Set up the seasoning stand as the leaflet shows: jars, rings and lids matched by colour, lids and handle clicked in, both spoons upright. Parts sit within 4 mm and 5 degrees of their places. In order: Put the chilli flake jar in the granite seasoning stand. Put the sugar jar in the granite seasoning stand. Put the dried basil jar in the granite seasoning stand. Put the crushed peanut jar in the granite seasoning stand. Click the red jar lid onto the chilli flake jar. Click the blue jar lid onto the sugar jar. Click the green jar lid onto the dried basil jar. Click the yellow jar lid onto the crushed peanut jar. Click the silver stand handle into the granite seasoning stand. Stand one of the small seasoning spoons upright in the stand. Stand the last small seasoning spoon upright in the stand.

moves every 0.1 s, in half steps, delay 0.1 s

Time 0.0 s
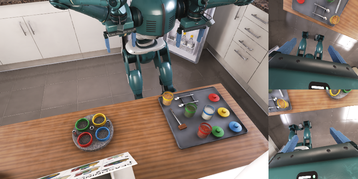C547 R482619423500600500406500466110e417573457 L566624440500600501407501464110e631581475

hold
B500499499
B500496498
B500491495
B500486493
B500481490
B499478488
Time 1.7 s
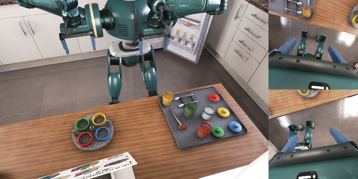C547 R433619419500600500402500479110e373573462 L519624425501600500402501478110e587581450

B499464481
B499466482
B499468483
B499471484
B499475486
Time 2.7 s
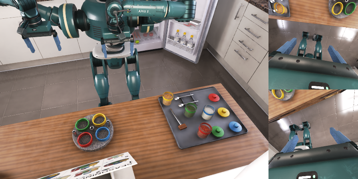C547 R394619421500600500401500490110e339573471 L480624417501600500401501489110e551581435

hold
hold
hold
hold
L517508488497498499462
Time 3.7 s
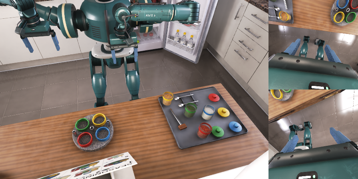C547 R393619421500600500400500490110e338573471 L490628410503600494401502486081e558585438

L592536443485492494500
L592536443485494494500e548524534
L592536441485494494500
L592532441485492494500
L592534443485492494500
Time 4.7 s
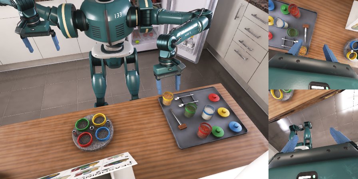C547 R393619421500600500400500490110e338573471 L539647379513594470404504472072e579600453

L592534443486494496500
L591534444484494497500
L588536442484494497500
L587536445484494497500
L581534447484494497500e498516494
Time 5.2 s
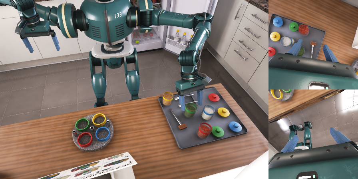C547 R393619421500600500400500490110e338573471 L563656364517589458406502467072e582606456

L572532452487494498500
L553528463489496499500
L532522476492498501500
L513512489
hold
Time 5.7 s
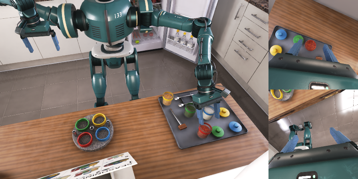C547 R393619421500600500400500490110e338573471 L580664353520584450407500463072e581611454

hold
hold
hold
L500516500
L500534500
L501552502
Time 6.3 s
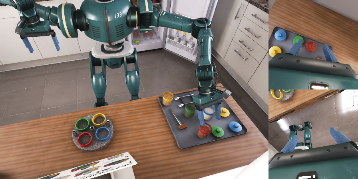C547 R393619421500600500400500490110e338573471 L580666353520584449407500462072e581611454

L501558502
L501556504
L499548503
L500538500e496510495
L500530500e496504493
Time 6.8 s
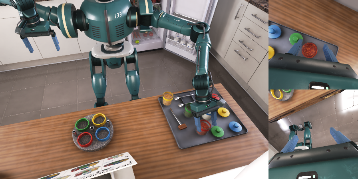C547 R393619421500600500400500490110e338573471 L580680353520584450407500462072e581617453

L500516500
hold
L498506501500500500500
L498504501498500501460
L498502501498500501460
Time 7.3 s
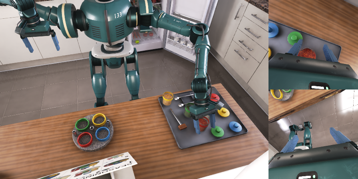C547 R393619421500600500400500490110e338573471 L581684353521584449407500462072e580617452

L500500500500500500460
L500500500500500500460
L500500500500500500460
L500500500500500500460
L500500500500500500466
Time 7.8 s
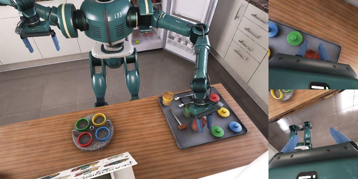C547 R393619421500600500400500490110e338573471 L580684353520583449407500462034e580618452

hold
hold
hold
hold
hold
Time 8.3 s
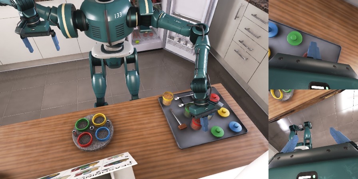C547 R393619421500600500400500490110e338573471 L580684353520584449407500462000e580618452

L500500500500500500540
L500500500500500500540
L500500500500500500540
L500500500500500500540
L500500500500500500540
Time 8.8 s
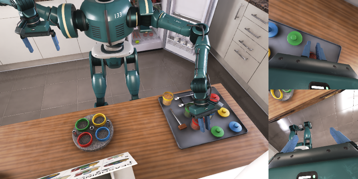C547 R393619421500600500400500490110e338573471 L580684353520584449407500462024e580618452

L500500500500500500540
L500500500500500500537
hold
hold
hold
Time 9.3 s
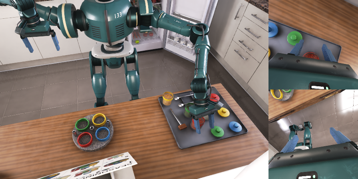C547 R393619421500600500400500490110e338573471 L580684353520584449407500462069e580618452

hold
hold
L498500505500502500500
L494500515500508500500
L491498522500514500500
L488498527500518500500
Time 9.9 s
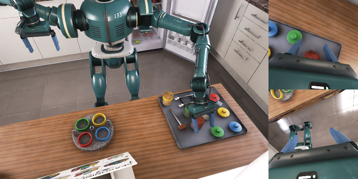C547 R393619421500600500400500490110e338573471 L580684355519584448406500466074e581618454

L486500528500518500500
L487500530500518500500
L488500527500516500500
L489500525500514500500
L491500516500512500500
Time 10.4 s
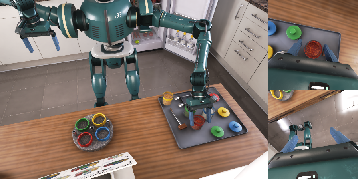C547 R393619421500600500400500490110e338573471 L576684363510583446402500481074e586617462

hold
L501502502
hold
L500500500500500500460
L500500500500500500460
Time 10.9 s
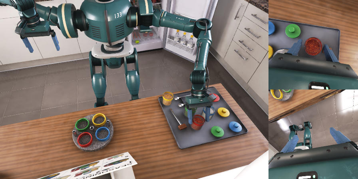C547 R393619421500600500400500490110e338573471 L575684364508583445401500485073e587617464

L500500500500500500460
L500500500500500500460
L500500500500500500490
L500500500500500500490
L500500500500500500490
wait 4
L500478500
L496458499
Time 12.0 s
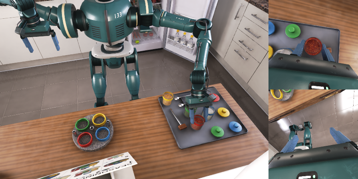C547 R393619421500600500400500490110e338573471 L575684364508583445401500485055e587617464

L470444493500502500500
L440450491503508501500
L413462486503510501500e487482468
L397474484502512499500e477484457
L390484483502512499500e473486452
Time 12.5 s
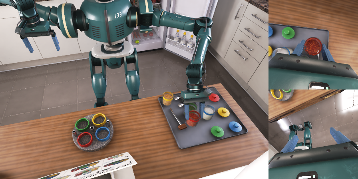C547 R393619421500600500400500490110e338573471 L564673363505584446401500490055e586614461

L389486483500514500500
L393486484501514502500
L391490484501512502500
L390490483500512500500
L390490483500514500500e451490445
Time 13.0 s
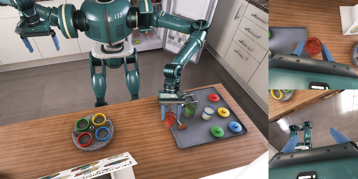C547 R393619421500600500400500490110e338573471 L535669358499585447400500501055e578612448

L391488484500514500500
L391488484500512500500
L391490484501512502500
L393490484501512502500e438496454
L393490484498514501500e434492457
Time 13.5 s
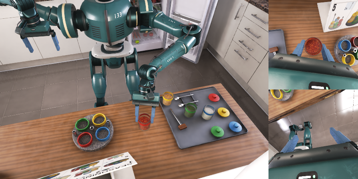C547 R393619421500600500400500490110e338573471 L506666354493585448401500513055e563610434

L393488484498514501500e429492459
L391490484498512501500
L391488484498512501500
L391488484500512500500
L393490484500512500500
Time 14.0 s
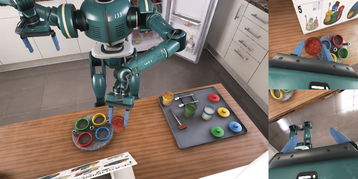C547 R393619421500600500400500490110e338573471 L477664350487584448403500524055e543610424

L391492484498514501500e408502479
L393492484498514501500e404500484
L400492486498512501500e408506491
L411498488498510501500e412508496
L434504491498508501500
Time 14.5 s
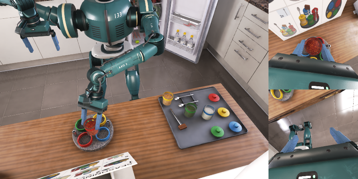C547 R393619421500600500400500490110e338573471 L449662346481585450407500536055e518611419

L457504492
L478502497498502501500
hold
hold
hold
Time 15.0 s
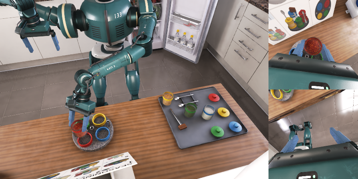C547 R393619421500600500400500490110e338573471 L438663344479584450408500539055e507613420

hold
L503518497
L508536491498500501500
L508544491
L506542494
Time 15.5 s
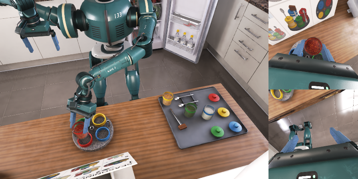C547 R393619421500600500400500490110e338573471 L439667343478584450408500539055e507615420

L502538499
L500534500
L500530500
L500526500
L501516502
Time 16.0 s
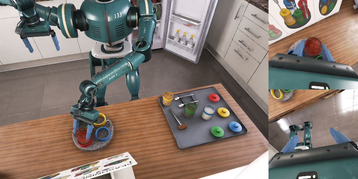C547 R393619421500600500400500490110e338573471 L440677343478583449408500539055e507621420

L501506502
hold
hold
L500500500500500500513
hold
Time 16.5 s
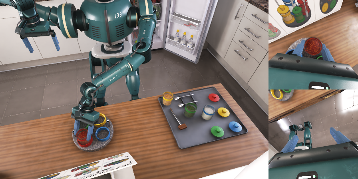C547 R393619421500600500400500490110e338573471 L440679343478583449408500539056e507622420

hold
hold
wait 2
L500478500
L504452499e509470497
L520434504500496500500e528454495
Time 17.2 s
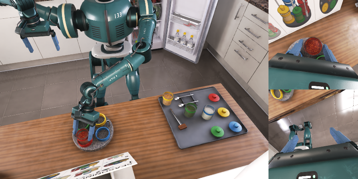C547 R393619421500600500400500490110e338573471 L440677343478583449408500539068e507621420

L541434509502492499504
L574454517502488499500
L599482523504484499500
L612496525504480499500e604480513
L613502527504480501500e599482519
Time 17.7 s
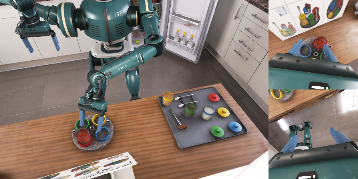C547 R393619421500600500400500490110e338572471 L454664346483584448405500531072e523612419

L615504528504480501500e594490523
L617504527504480499500e590490528
L615508528504480499500e586492534
L615506528504480499500e583494539
L613506529502480499500e581498544
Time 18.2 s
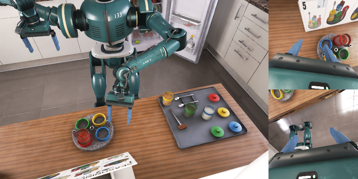C547 R393619421500600500400500490110e338573471 L485665353493585448401500513072e548608426

L613506527502480499500e576498548
L615506526502480499500e570500550
L615504528502478499500e568498555
L615506528502478499500
L613506527501480497500
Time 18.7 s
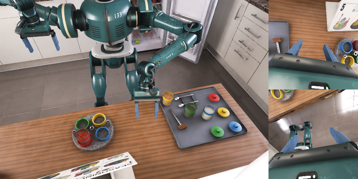C547 R393619421500600500400500490110e338573471 L515666361502586449400500495072e568608439

L613506527499480498500
L615504528499480498500e549504562
L613504529500480500500e542498562
L613504527499480498500
L613504527497480499500
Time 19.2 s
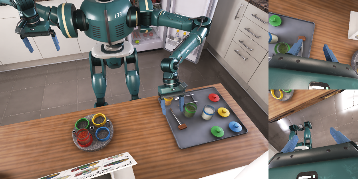C547 R393619421500600500400500490110e338573471 L545668368512586450403500476072e582609455

L615504528497480499500
L615506528497480499500
L613508527497480499500e520502552
L606510527497480499500
L595510525497484499500
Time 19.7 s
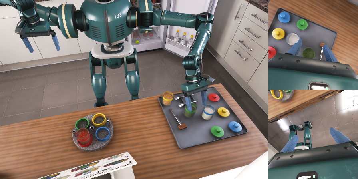C547 R393619421500600500400500490110e338573471 L575669375522585452409500459072e590611471

L572512520497488499500
L548510511497490499500
L525508504
L507502502
hold
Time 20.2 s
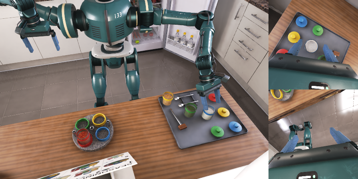C547 R393619421500600500400500490110e338573471 L592672379528584452414500449072e592613477

hold
hold
L500516500
L500534500
L500544500
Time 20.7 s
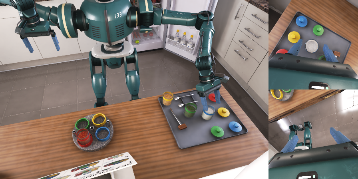C547 R393619421500600500400500490110e338573471 L592674379528583452414500449072e592613477

L500544500
L501538502
L500530500
L500518500
hold
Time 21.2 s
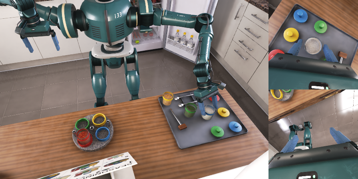C547 R393619421500600500400500490110e338573471 L593684379528583453414500449072e592616475

hold
L501500502500500500460
L501500502500500500460
L500500500500500500460
L500500500500500500460
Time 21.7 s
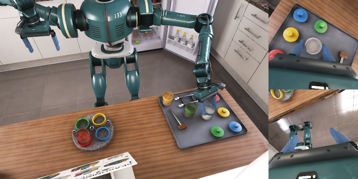C547 R393619421500600500400500490110e338573471 L593684380528583452414500449056e592616475

L500500500500500500490
L500500500500500500490
L500500500500500500490
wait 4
L500476500
L499450498502502499500
Re500500500 L492420496502506499500e503476509
L481404494503512501500e502470512
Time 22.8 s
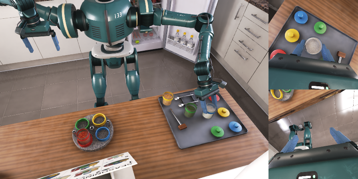C547 R394619421500600500400500490110e338573471 L593679380528584453414500450056e592615476

L459400491503516501500
L436412486503518501500
L412436477503518501500
L396458474503518501500
L390480474502518499500
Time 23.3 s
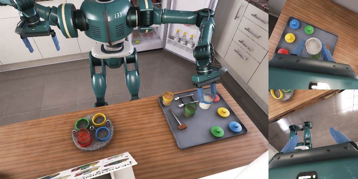C547 R393619421500600500400500490110e338573471 L579657377520585451407500463056e591608474

L387492473500520500500e477482445
L385502472501520502500
L385506474501520502500
L386512476501520502500
L385512474501518502500
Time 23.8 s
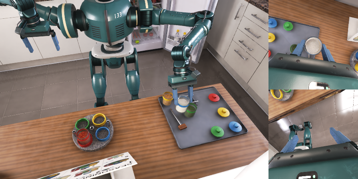C547 R393619421500600500400500490110e338573471 L549655370511586450402501480056e584605459

L385512474501518502500e455494435
L385510474498520501500e448494435
L386510476498520501500e445498438
L386512476498520501500e441504440
L387510473498518501500e436502442
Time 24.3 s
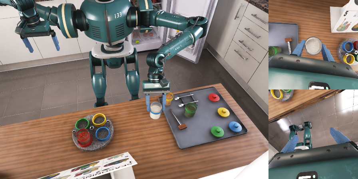C547 R393619421500600500400500490110e338573471 L519658363502586449400500497056e572605442

L385510474498518501500e430504444
L386510476498520501500e427506449
L386510476498520501500e425508454
L388512475498518501500e422512459
L386512476496518501500e417516461
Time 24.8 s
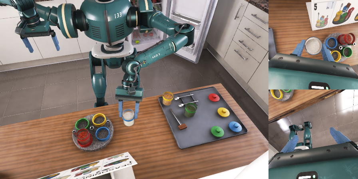C547 R393619421500600500400500490110e338573471 L489661356493585448401500514056e553606428

L395514477496518501500e422516470
L406516479496516501500e426514477
L429518484498512501500
L454512490498508501500
L477506495498506501500
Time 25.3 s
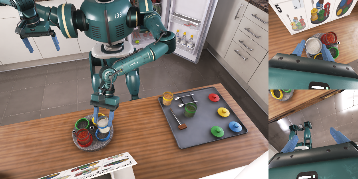C547 R393619421500600500400500490110e338573471 L462665350485584448404500529056e532610421

hold
hold
hold
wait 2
L501520502
L501540504
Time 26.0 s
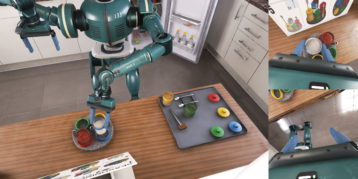C547 R393619421500600500400500490110e338573471 L459666350483584448405500531056e530611420

L501546504
L501538502498500501500
L500536500
L500530500
L500518500
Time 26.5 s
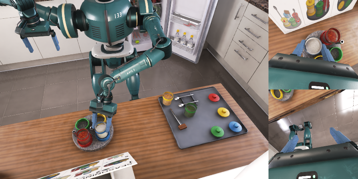C547 R393619421500600500400500490110e338573471 L460677350483583448405500531056e530617420

hold
hold
hold
L500502500500500500512
hold
hold
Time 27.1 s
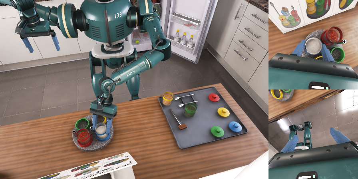C547 R393619421500600500400500490110e338573471 L460679350483583447405500531059e529618420

hold
hold
hold
L500478500e497480497
L503454501500498500500
L516434505500496500500
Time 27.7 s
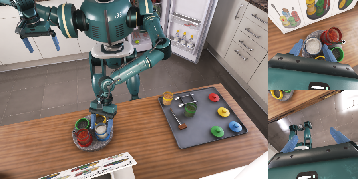C547 R393619421500600500400500490110e338573471 L460676350483583447405500531068e529617420

L537434510502492499500
L568452519504486499500
L594480527504482499504e576478525
L608498531502480499500e588484533
L610504532502480499500e588490540
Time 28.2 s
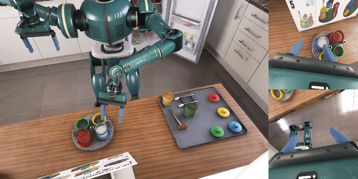C547 R393619421500600500400500490110e338573471 L476665355490584447402500520072e541609423

L611504534502480499500e579494540
L608506533502480499500e577498546
L610506532502480499500e574500551
L608508533502480499500e569500554
L610506532502480499500e564500556
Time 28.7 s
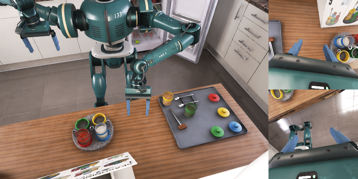C547 R393619421500600500400500490110e338573471 L505666364499585447400500502072e563607435

L608506533502480499500e561504560
L611506534500478500500e558506565
L608508533500478500500e552502567
L608506533499480498500
L607506533499480498500
